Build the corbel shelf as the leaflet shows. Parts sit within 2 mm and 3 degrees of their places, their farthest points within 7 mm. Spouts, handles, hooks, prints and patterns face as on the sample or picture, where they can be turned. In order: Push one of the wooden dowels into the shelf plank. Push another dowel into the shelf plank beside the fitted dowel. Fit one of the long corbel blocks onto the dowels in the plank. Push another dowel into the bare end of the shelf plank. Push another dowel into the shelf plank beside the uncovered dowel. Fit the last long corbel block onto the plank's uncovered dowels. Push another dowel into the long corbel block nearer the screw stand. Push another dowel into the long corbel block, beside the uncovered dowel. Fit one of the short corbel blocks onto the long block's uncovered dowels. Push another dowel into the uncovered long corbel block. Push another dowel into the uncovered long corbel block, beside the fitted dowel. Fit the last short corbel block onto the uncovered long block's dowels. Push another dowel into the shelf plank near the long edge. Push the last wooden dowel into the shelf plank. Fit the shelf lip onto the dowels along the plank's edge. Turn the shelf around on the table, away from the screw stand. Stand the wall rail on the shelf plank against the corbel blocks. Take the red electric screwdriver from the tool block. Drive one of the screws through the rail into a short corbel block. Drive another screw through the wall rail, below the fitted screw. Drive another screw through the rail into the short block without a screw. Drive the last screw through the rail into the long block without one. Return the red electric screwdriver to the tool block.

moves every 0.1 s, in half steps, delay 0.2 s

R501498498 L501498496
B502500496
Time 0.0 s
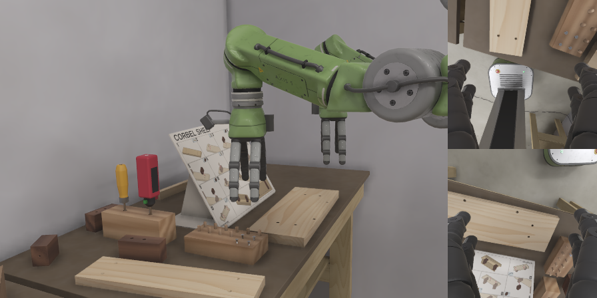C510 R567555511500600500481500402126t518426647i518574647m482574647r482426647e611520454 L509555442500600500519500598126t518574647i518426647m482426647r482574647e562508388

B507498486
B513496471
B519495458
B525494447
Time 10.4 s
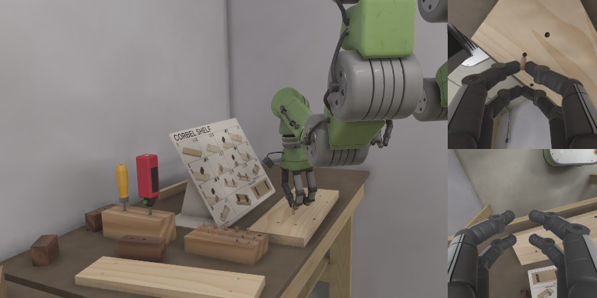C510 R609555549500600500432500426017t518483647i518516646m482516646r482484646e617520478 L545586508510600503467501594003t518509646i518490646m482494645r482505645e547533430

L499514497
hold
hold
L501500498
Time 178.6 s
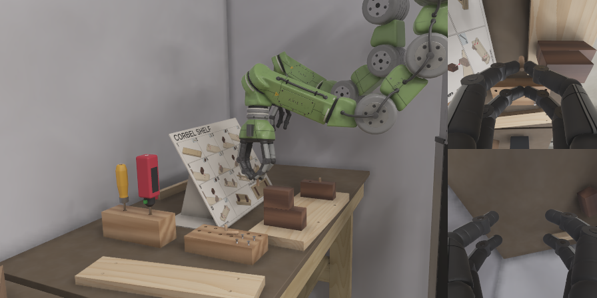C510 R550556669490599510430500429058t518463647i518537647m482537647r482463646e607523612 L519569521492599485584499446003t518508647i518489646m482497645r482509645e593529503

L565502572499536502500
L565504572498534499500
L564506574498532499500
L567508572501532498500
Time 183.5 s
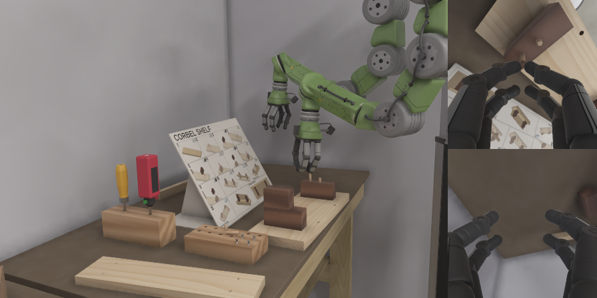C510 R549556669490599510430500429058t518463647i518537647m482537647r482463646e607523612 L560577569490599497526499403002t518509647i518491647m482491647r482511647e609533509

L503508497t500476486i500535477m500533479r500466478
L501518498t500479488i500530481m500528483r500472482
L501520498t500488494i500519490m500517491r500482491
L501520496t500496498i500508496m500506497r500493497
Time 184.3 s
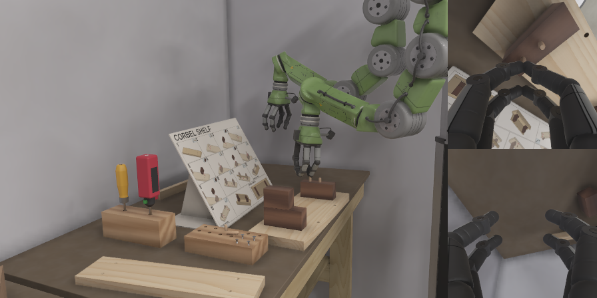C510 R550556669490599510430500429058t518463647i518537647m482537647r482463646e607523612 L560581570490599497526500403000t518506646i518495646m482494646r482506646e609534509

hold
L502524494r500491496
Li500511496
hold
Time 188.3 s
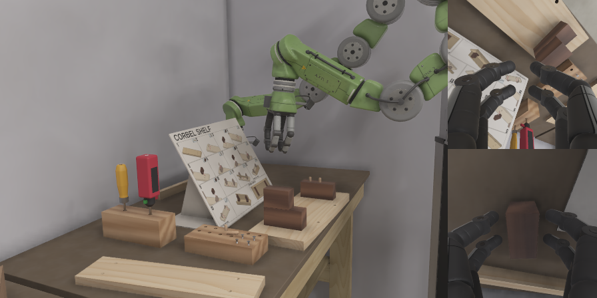C510 R508597641500600500473500404058t518463647i518537647m482537647r482463646e578517611 L533552527486599498517500402018t519517646i518483647m482483647r482516647e606521499

hold
Rt500503500i500497500m500497500r500503500
Rt500505500i500495500m500495500r500505500
hold
Rt500505500i500495500m500495500r500505500
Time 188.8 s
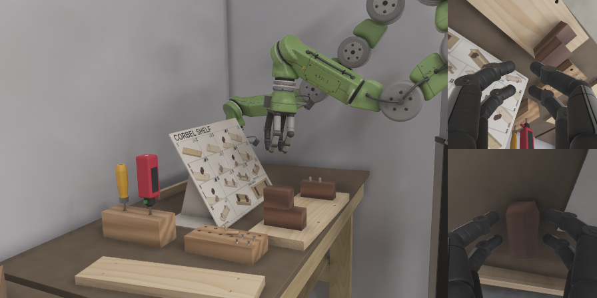C510 R508597641500600500473500404056t518464647i518536647m482536647r482464646e578517611 L533552527486599498517500402018t519517646i518483647m482483647r482516647e606521499

Rt500505500i500495500m500495500r500505500
Rt500505500i500495500m500495500r500505500
Rt500505500i500495500m500495500r500505500
Rt500505500i500495500m500495500r500505500
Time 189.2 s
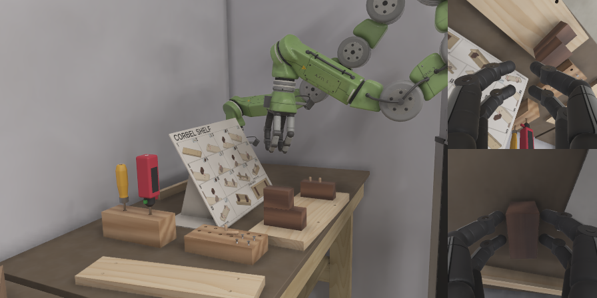C510 R508597641500600500473500404044t518471647i518530647m482530647r482470647e578517611 L533552527486599498517500402018t519517646i518483647m482483647r482516647e606521499

Rt500505500i500495500m500495500r500505500
Rt501500500i500495500m500495500r500505500
Rt500511496i500484495m500484495r500515495
Rt500533483i500454474m500454474r500545475
Rt500550465i500439446m500439446r500561446
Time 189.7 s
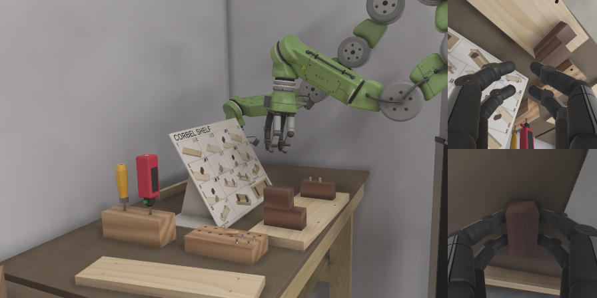C510 R508597641500600500473500404035t518475647i518526647m482526647r482474647e578517611 L533552527486599498517500402018t519517646i518483647m482483647r482516647e606521499

Rt500552458i500438436m500438435r500562436
Rt500551460m500438436r500562438
R503492499r500561440
R503486499t500549463m500437438r500561442
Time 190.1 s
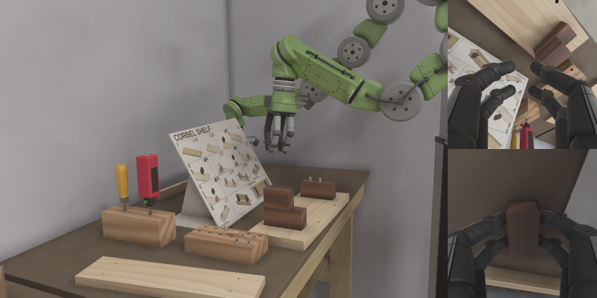C510 R508597641500600500473500404030t518478644i518524645m482524645r482478644e578517611 L533552527486599498517500402018t519517646i518483647m482483647r482516647e606521499

R503476499i500437439r500560443
R510464497501502498500
R538448495506506496500
R567438491509508493500
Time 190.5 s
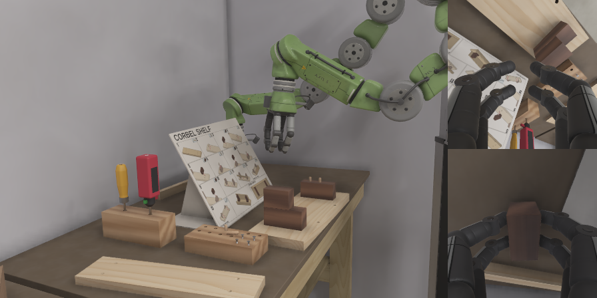C510 R508593641500600500473500404030t518479643i518525644m482525644r482479643e579517611 L533552527486599498517500402018t519517646i518483647m482483647r482516647e606521499

R587442486511510489500
R593448482509512486500
R594458474504512484500
R589466463498510484500t500548466
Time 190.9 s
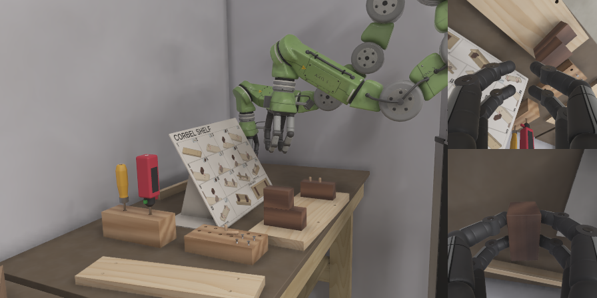C510 R523581639506600507467508406030t518479643i518525644m482525644r482479643e589524606 L533552527486599498517500402018t519517646i518483647m482483647r482516647e606521499

R577476444495508485500
R561484423494506487500
R541490404501504492500
R527492395508502497500
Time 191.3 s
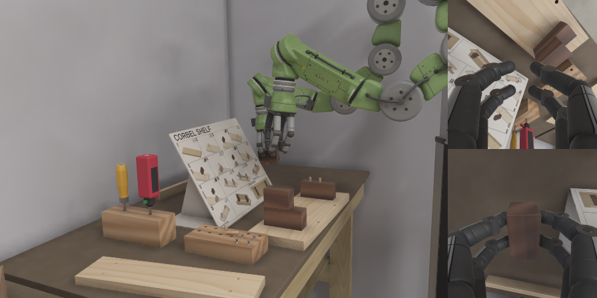C510 R541575629515599505461511408030t518479643i518525644m482525644r482479643e601527601 L533552527486599497517500402018t519517646i518483647m482483647r482516647e605521499

R524490392511502500500
R525488394509502504500
R532482399505502510500
R539474404499502515500
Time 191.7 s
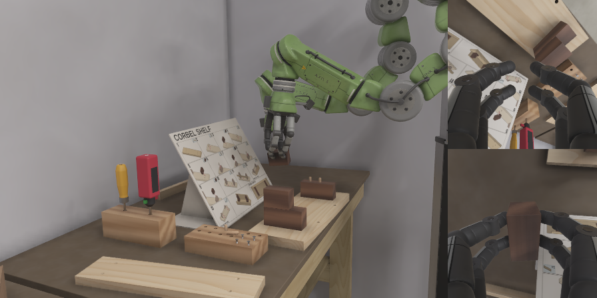C510 R547573608516598511460516410030t518479643i518525644m482525644r482479643e611527593 L533552527486599498517500402018t519517646i518483647m482483647r482516647e605521499

R548468409494504515500
R552466413490504515500
R558466415489506513500
R559474418486508508500
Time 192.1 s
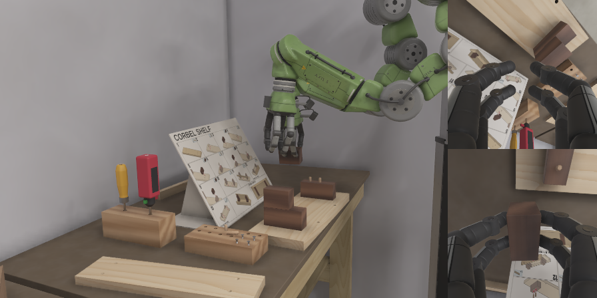C510 R555567587505599510456511411030t518479643i518525644m482525644r482479643e623528590 L533552527486599498517500402018t519517646i518483647m482483647r482516647e605521499

R550508429488508504500
R542540445491506501500
R525546469
R509538488496500499500
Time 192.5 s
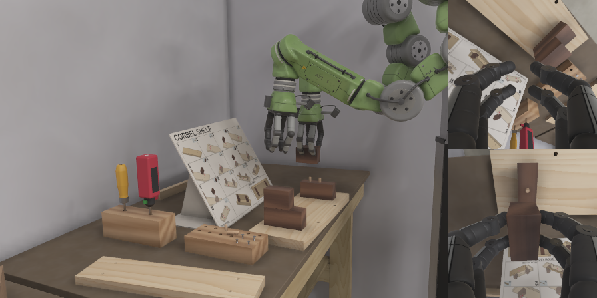C510 R566565571499600502451502413030t518479643i518525644m482525644r482479643e634529592 L533552527486599498517500402018t519517646i518483647m482483647r482516647e605521499

R503524497
R503512499
R503504499
hold
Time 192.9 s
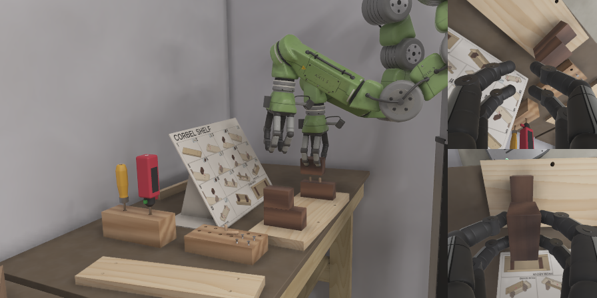C510 R568573568500600500451500413030t518479643i518525644m482525644r482479643e637534593 L533552527486599498517500402018t519517646i518483647m482483647r482516647e605521499

hold
hold
R503504503497500501500
R503510503496500505500
R503510503
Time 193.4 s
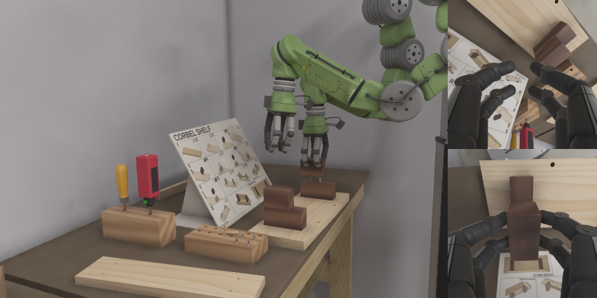C510 R568573568500600500451500413030t518479643i518525644m482525644r482479643e637534593 L533552527486599498517500402018t519517646i518483647m482483647r482516647e605521499

R504508501
R503506499t500548467m500437437
R500506500
hold
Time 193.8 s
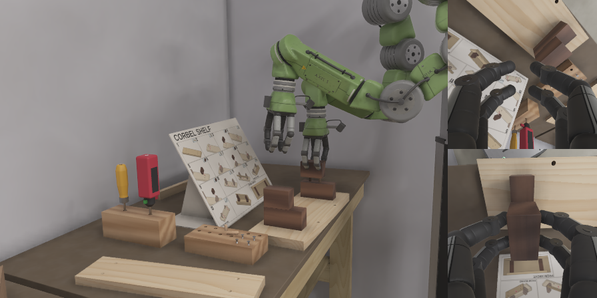C510 R568575569498600498451497413030t518479643i518525644m482525644r482479643e639535594 L533552527486599498517500402018t519517646i518483647m482483647r482516647e605521499

R503500499
hold
hold
R503502499
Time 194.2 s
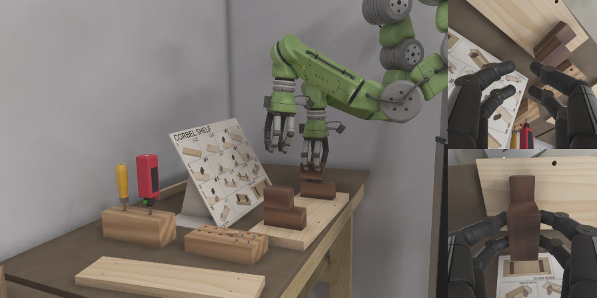C510 R568576569498600498451498413030t518479643i518525644m482525644r482479643e639535594 L533552527486599498517500402018t519517646i518483647m482483647r482516647e605521499

R503508499
R503514499
R503520499
R503526499
R503530499
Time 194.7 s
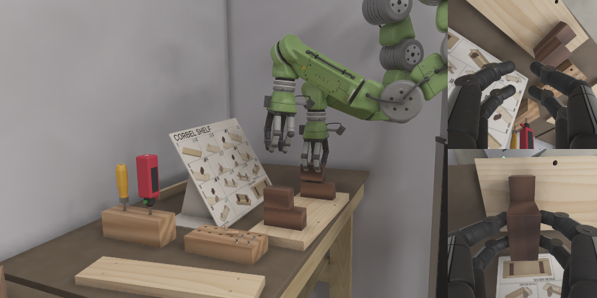C510 R568578569498600498451498413030t518479643i518525644m482525644r482479643e640535594 L533552527486599498517500402018t519517646i518483647m482483647r482516647e605521499

R502528501t501549464i500437442m500437441
R504528501
R504526501i500438444m500438443r500561445
hold
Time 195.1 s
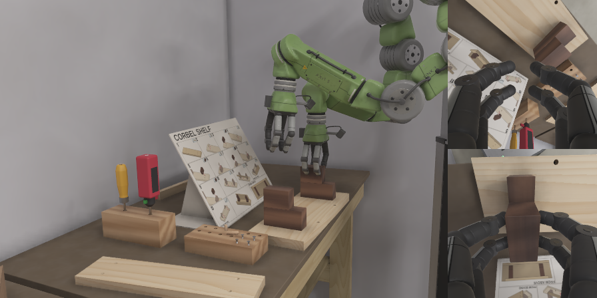C510 R568580569497600498451497413030t519477642i518524642m482524642r482477642e640535594 L533552527486599498517500402018t519517646i518483647m482483647r482516647e605521499

hold
R504506501
R504492501
R504490501
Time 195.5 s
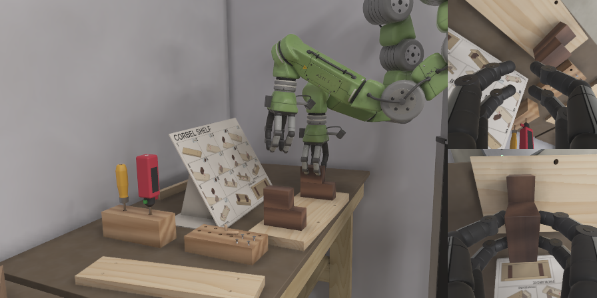C510 R568580569497600498451497413030t520477642i518524642m482523642r482477641e640535594 L533552527486599498517500402018t519517646i518483647m482483647r482516647e605521499

R502490501500502500500
hold
hold
hold
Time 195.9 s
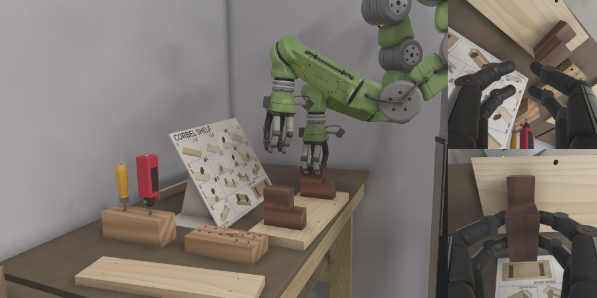C510 R568579569498600498451498413030t520477642i518523642m482523642r482477642e640535594 L532552527486599498517500402018t519517646i518483647m482483647r482516647e605521499

hold
R500498500t498541477i500446463m500446462r500553464
R498500499t499515495i500477493m500477493r500522493
Rt501500500i500500501m500500501r500500501
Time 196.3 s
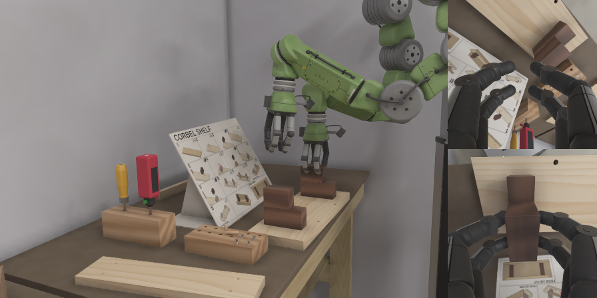C510 R568579569498600499451498413030t520477642i518523642m482523642r482477642e640535594 L533552527486599498517500402018t519517646i518483647m482483647r482516647e605521499

Rt501499499i500501500m500501500
Rt501499499i500501499m500501499r500500499
Rt500499499i500501499m500501499r500500499
Rt500498500i500502499m500501499r500498499
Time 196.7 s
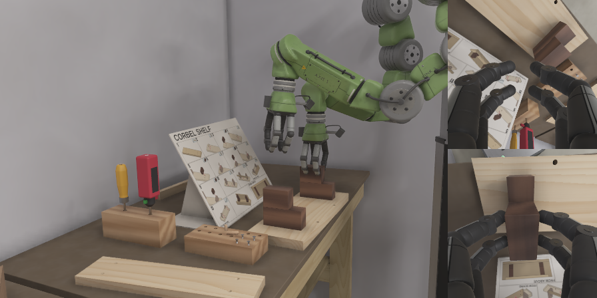C510 R568579569498600498450497413035t520474643i518526644m482526644r482474644e640535594 L533552527486599498517500402018t519517646i518483647m482483647r482516647e605521499

Rt500498500m500501499
hold
Ri500502500m500502500r500499500
R504502501t499497502i500504502m500505502r500496502
Rt499495503i500505503m500506503r500494503
Rt499495503i500505503m500506503r500494503
Rt499496502r500496502
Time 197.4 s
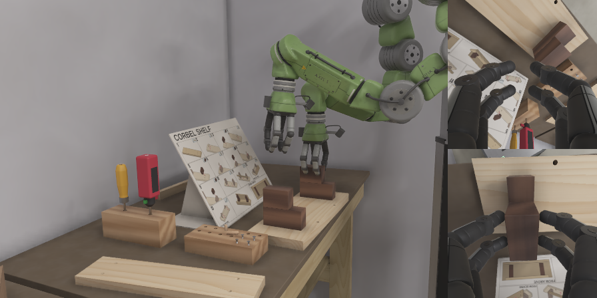C510 R568579569498600498450498413042t520471643i518529643m482529643r482472643e640535594 L533552527486599498517500402018t519517646i518483647m482483647r482516647e605521499

Ri500502501
hold
R503496499 L498502495500498500500
R503490499m500501500 L492506488500494500500
R500480500 L479514477500488500500
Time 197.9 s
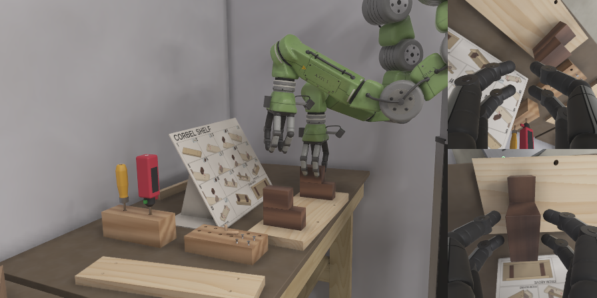C510 R568579569498600498450498413053t518466646i518535646m482534646r482466646e640535594 L533552527486599498517500402018t519517646i518483647m482483647r482516647e605521499

R499466502r500499500 L463526462501482498500
R490452505500494500500t500504500i500495500m500495500r500504500 L447536448501476498500
R474444507501486503500m500495500 L436542437503470499500
R454444515502476505500t500504500i500495500 L428546430502466501500
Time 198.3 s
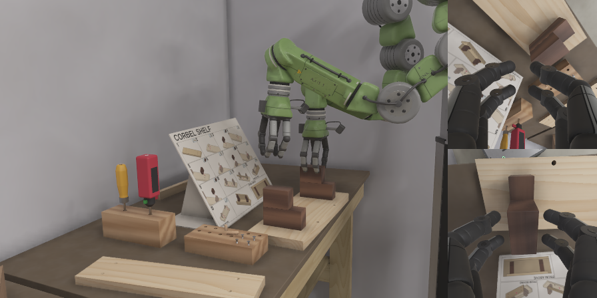C510 R568575569498600498450497413053t518465646i518535646m482535646r482466646e639535594 L528555522487599497526500403018t519517646i518483647m482483647r482516647e602523499

R435448524502466507500t500504500i500496500m500496500r500504500 L427548427500464500500
R420452531503458510500t500505499i500492498m500492498r500508498 L427550427500464500500
R411454532505454510500t500522493i500469488m500469488r500531489 L429550428500466500500
R415460532505456510500t500502500i500495500m500496500r500504500 L434552432500468500500
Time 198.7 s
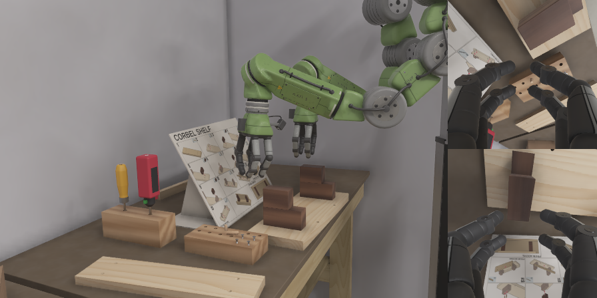C510 R558563573495600498466497406044t518470646i518530647m482530646r482470646e630531590 L513566507490599495548500412018t519517646i518483647m482483647r482516647e592525497

R425464529505460510500t500496502i500506503m500506503r500494503 L442556444499472502500
R442472523505468508500i500517506m500516506e466452500 L458558458499478502500e477498493
R462480515504478506500i500510502 L476554474499486502500
R482488508502488505500 L489542485499492502500
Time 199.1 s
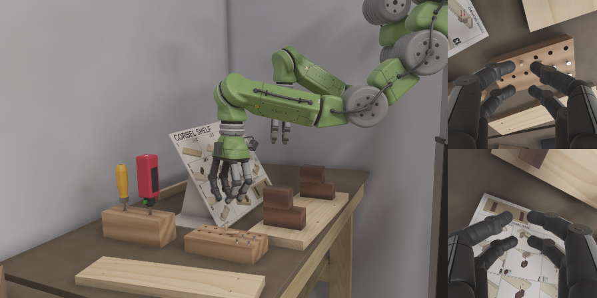C510 R539555579489599498498498400024t518478645i518517644m482518644r482481644e615527588 L498578493493600493568500426018t519517646i518483647m482483647r482516647e579523494

Rr500499500 L498530495
L500514500
hold
L502500501
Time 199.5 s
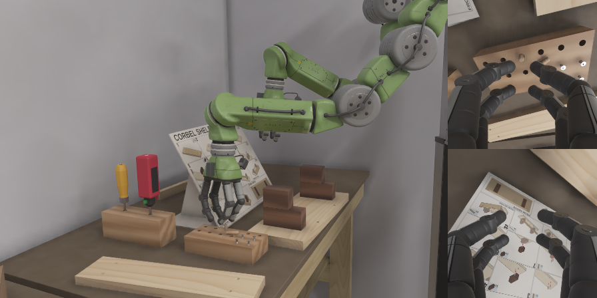C510 R533552582486599499509500400039t518473647i518527647m482527647r482473647e613521589 L494587489494600492573500431018t519517646i518483647m482483647r482516647e575523492

hold
R502498501
L502500501
L502504501
L502512501
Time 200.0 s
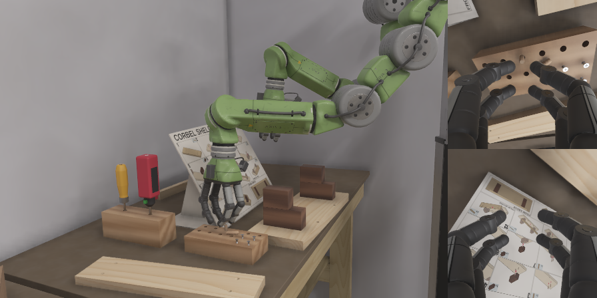C510 R533552582486599499509500400039t518472647i518527647m482527647r482473647e613521589 L494588489493599492573500431018t519517646i518483647m482483647r482516647e576523492

L502518501
L502518501
L500514500499502502500
L500506500
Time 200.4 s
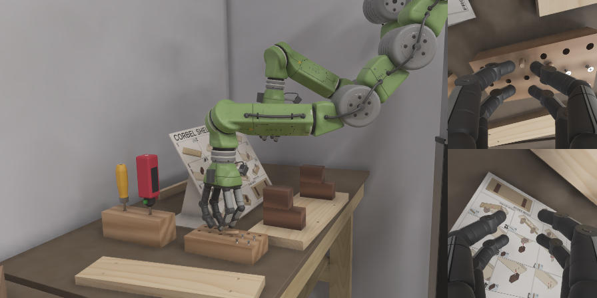C510 R533552582486599499509500400039t518472647i518527647m482527647r482473647e613521589 L494592489493599492573500431018t519517646i518483647m482483647r482516647e575523492

L503502499
hold
hold
Li500501500
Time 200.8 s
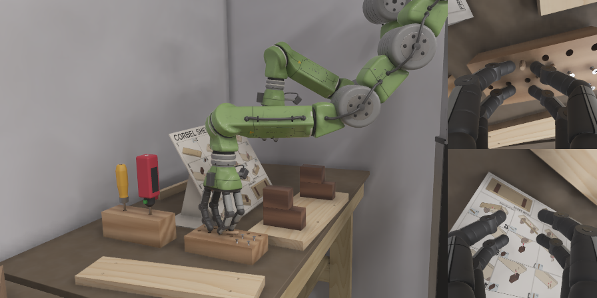C510 R533552582486599499509500400039t518472647i518527647m482527647r482473647e613521589 L494593489492599492572500431018t519517646i518483647m482483647r482516647e575523492

Lt500496500i500505500m500506500r500494500
hold
Lt500496500i500505500r500494499
Lt500496500i500505500m500506499r500494499
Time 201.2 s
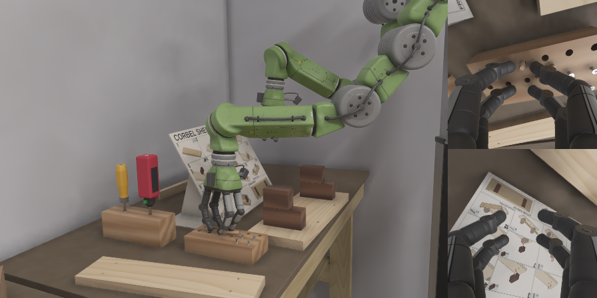C510 R533552582486599499509500400039t518472647i518527647m482527647r482473647e613521589 L494593489492599492572500431015t519515646i518485647m482485647r482514647e575523492

Lt500496500i500505500m500506499r500494499
Lt500496500i500505500m500505500r500495500
Lt500501500i500501500m500504500r500496500
Lt500497498i500505497m500504498r500497498
